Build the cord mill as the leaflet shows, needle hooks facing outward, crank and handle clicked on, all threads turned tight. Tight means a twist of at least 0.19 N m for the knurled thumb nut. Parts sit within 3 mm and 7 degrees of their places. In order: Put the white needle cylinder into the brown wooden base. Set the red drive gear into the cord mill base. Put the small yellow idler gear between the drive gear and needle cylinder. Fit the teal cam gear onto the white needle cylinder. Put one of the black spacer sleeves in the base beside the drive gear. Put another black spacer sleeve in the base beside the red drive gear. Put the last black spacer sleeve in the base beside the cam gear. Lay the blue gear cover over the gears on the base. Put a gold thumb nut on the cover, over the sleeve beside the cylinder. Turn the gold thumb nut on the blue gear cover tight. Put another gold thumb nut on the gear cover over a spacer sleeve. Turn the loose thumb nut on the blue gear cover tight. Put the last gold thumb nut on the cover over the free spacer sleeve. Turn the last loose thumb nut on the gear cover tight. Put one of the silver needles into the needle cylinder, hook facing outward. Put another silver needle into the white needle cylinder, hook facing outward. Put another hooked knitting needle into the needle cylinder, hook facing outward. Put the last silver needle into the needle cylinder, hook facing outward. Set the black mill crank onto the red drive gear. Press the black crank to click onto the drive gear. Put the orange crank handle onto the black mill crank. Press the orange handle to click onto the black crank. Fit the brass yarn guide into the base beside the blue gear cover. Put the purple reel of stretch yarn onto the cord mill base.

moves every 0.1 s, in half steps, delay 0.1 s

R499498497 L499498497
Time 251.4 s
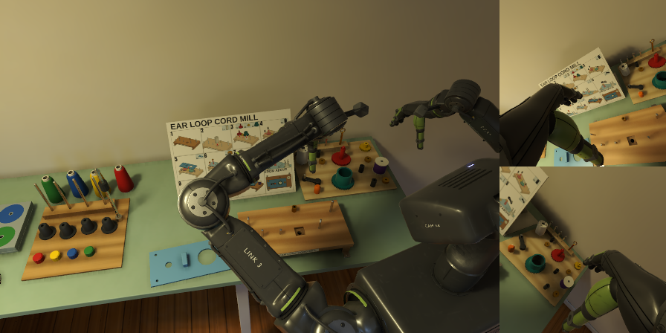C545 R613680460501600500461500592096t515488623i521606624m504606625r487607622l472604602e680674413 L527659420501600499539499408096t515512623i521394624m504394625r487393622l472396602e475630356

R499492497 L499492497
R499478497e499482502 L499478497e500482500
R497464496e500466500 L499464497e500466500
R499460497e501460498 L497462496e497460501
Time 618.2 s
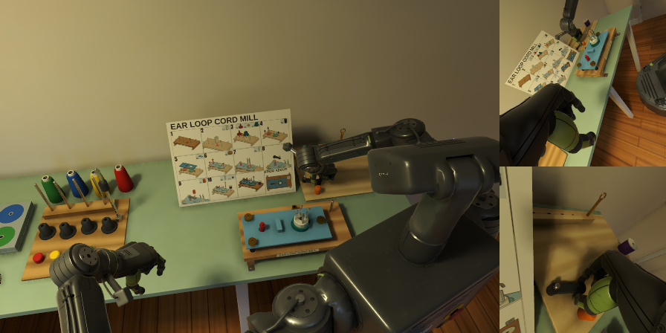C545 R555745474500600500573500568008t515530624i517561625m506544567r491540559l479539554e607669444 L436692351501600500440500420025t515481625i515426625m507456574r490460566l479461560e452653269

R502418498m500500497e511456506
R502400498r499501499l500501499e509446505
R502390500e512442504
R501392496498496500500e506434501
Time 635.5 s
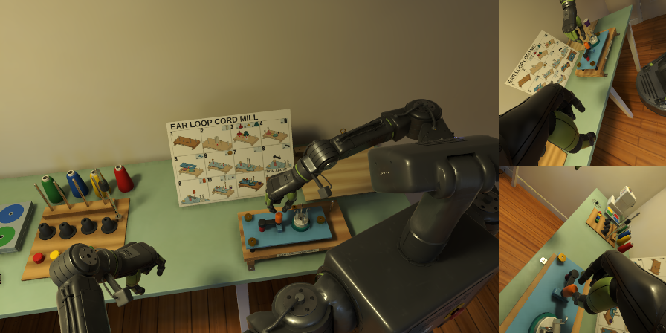C545 R515709414497600502401497486006t515531624i516560625m506543574r490540566l478539560e611654445 L436692351501600500440500420025t515481625i515426625m507456574r490460566l479461560e452652269

R502498500497500495500t500504500i500496500
Rt500504500
R502498500498500500500t500505500i500496500
R502500498t500505500i501496500
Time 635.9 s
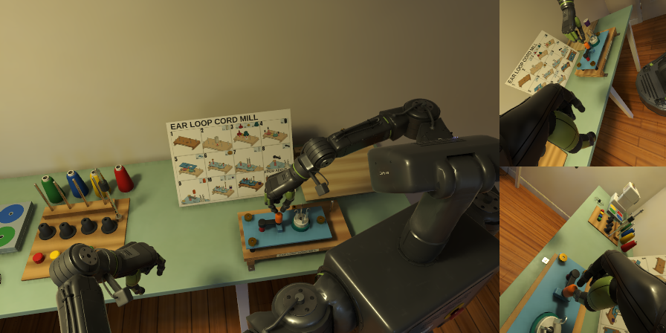C545 R515709414500600500401500486000t515536624i516555625m506543574r490540566l478539560e610653445 L436692351501600500439500420025t515481625i515426625m507456574r490460566l479461560e452652269

R502504498t500505500i501496500
R502508498t500505500
R504510501t500503499i500497499l501500499
R504512501t500509497i501491497m500500498r500500499l501500498
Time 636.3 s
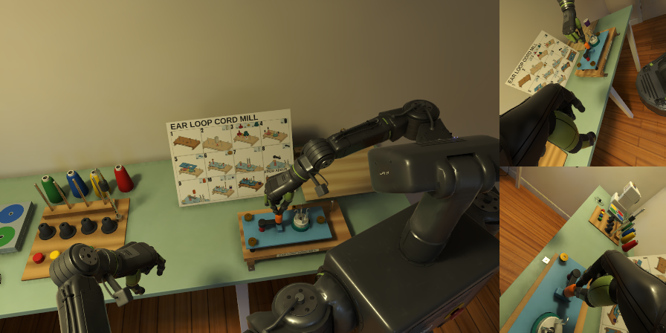C545 R515710414500600499401500486000t515540625i517553626m506543574r490540566l478539560e610654445 L436692351501600500440500420025t515481625i515426625m507456574r490460566l479461560e452652269

R502514500t501512495i502487495m500500497r500500497l501500497
R502520500t500508497i501492497m500500497
R502526500m500500497r500500497l500500497
R504532501t501508498m500500497r500501498
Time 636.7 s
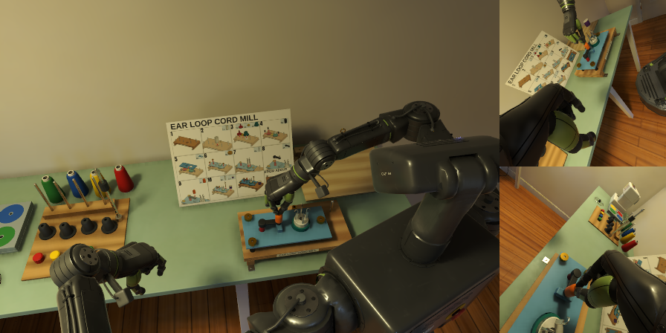C545 R515711414499600500401499486000t515540624i517551625m506543571r490540563l479539557e610655445 L436692351500600500439500420025t515481625i515426625m507456574r490460566l479461560e452652269

R504532501r500501498l500501498
hold
R504528503
R504518503
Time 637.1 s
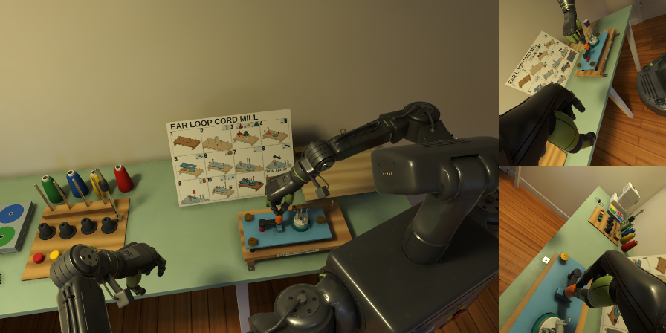C545 R515711413499600500401499486000t515539625i517550625m506543569r490541561l479540555e609656445 L436692350500600500439500420025t515481625i515426625m507456574r490460566l479461560e452652269

R502508500
R502498500t501509497
R504490501
R504484501
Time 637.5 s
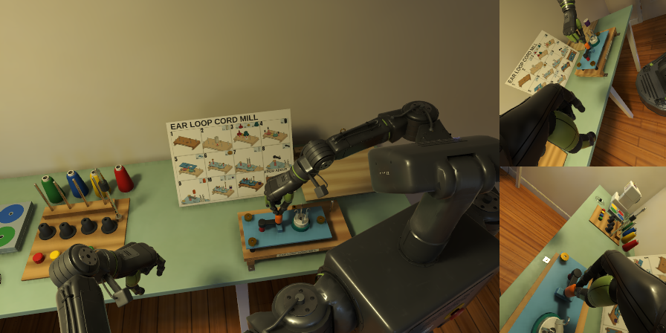C545 R515711413500600499401500486000t515540624i517551625m506543569r490541561l479540555e609655445 L435692351501600500440500420025t515481625i515426625m507456574r490460566l479461560e452652269

R504484501t501509497i501492497
R504490499t501510497i501491497m500501498r500501499l500500499
Rt502511496i502489496r500501498
Rt502512496i502488496m500501498l500500498
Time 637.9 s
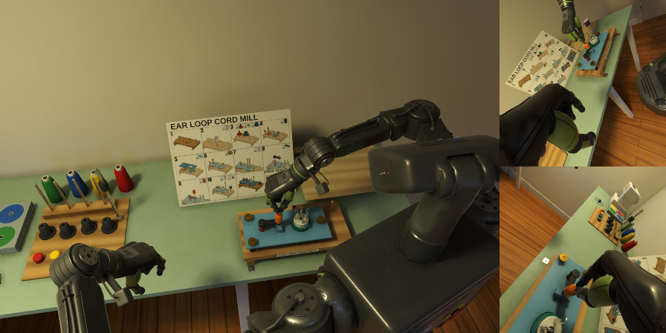C545 R515709413500600499401500486000t515541624i517551625m506544568r490541560l479541554e610654445 L436692351501600500440500420025t515481625i515426625m507456574r490460566l479461560e452652269

Rt502513495i503487495m500500498r500501498l500501498
R507492509500504500500t502514495i503486494m500500497r500501498
R517478525502510502500t501507498i500494498r500501497l500501498e520480499
R534476547502520502500t500504498i498496498m500500499r500500499l500500499
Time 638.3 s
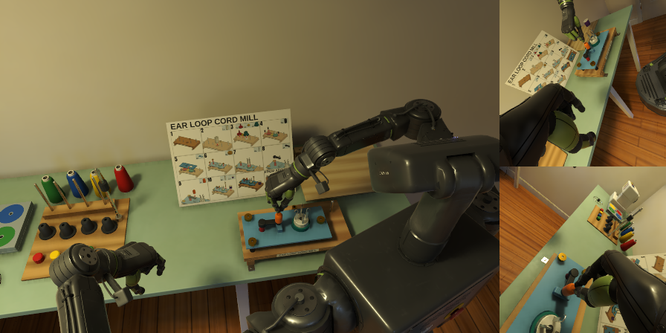C545 R516707415500600499401500488000t515541624i520550625m506544565r490542558l478541552e610654445 L435692351501600500440500420025t515481625i515426625m507456574r490460566l479461560e452652269

R551488570500530502500t500497499i497503500m500499504r500498503l500500501
R559498587499538504500t500490500i498513501m500500506r500499504l501498506
R562506591501540504500t500489500i498516501m500500506r500498507l501498507
R562508591501538504500t500491500m500500506
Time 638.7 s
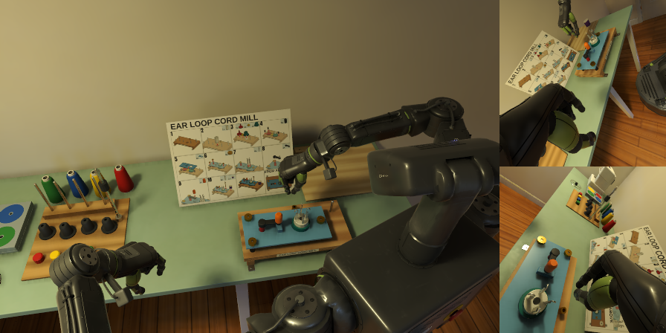C545 R526706431497600500401497512000t515535624i517556626m506544569r490541560l479540555e624652445 L436692351501600500439500420025t515481625i515426625m507456574r490460566l479461560e452653269

R560508589501538504500m500499504r500499505l500499503e569506485
R560506589499538504500t500499500m500500503r500500502e559504484
R562506591499538504500r500500502e553506483
R562508591499540504500m500500501e549510483
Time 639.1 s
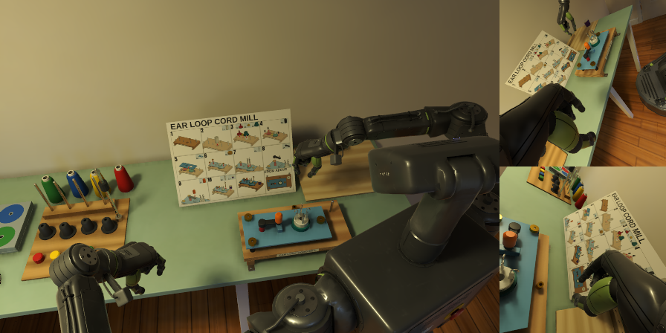C545 R538707451494600501408494540011t514528624i516565626m506544574r490540565l479539559e638654442 L435692351501600500440500420025t515481625i515426625m507456574r490460566l479461560e452653269

R562506591499540506500e545506482
R562506589499538506500
R560504589499538504500
R560506589499538504500
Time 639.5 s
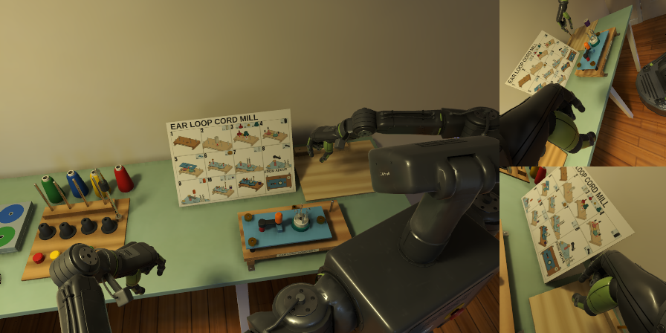C545 R551709471491600502424492565011t514528624i516565626m506543574r491540566l479539559e648656438 L436692351501600500440500420025t515481625i515426625m507456574r490460566l479461560e452653269

R560506589499538506500
R560506589497538506500
R562506591497538506500e504500499
R560508589497538506500e498496502
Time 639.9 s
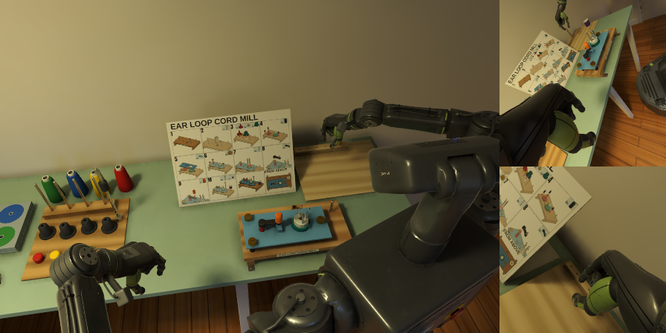C545 R564711490488599503446491584011t514528624i516565626m506543574r491540566l479539559e652658436 L436692351501600500440500420025t515481625i515426625m507456574r490460566l479461560e452653269

R560506589497538506500e494502503
R558506589497538506500
R560508589497540506500
R552516576497534504500
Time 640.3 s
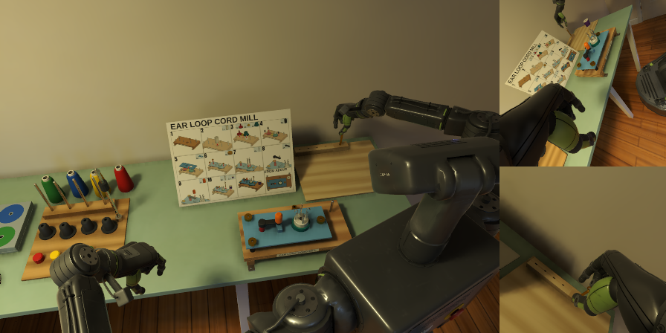C545 R576713510485599504472492596011t514528624i516565626m506543574r491540566l479539559e650658437 L436692351501600500440500420025t515481625i515426625m507456574r490460566l479461560e452653269

R537526554498524502500
R522524531500514502500
R510510512
R504500501
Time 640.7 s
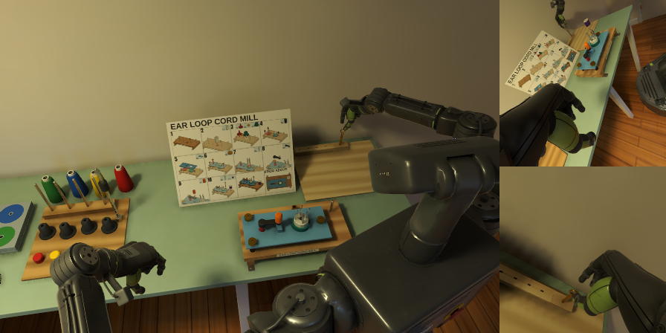C545 R583718521484599505488493599011t514528624i516565626m506543574r491540566l479539559e646661439 L436692351501600500440500420025t515481625i515426625m507456574r490460566l479461560e452653269

Rt500501500
hold
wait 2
R500498498
hold
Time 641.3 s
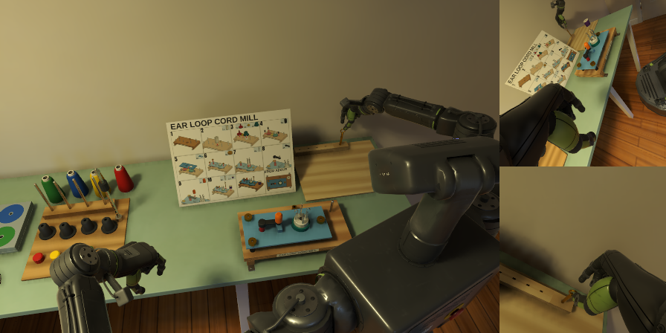C545 R583718521484599505488493599010t514529624i516565626m506543574r491540566l479539559e646661438 L436692351501600500440500420025t515481625i515426625m507456574r490460566l479461560e452653269

hold
hold
R501512496
R501526494500496502500
R501536496
